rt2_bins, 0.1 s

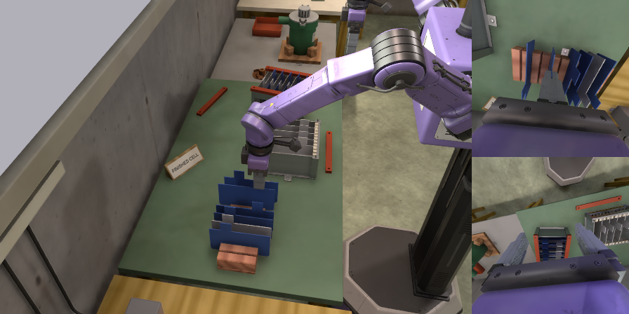R 320 -239 292, 0 0 -100, 0 100 0, 94. L 531 312 137, 0 0 -100, -4 100 0, 1. Base. Camera 406 1103 944, 17 -73 -66, -98 -21 -2

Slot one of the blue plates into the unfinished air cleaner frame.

0 128 128 128 128 128 128 0 128 127 146 128 128 128 255 128 128 128
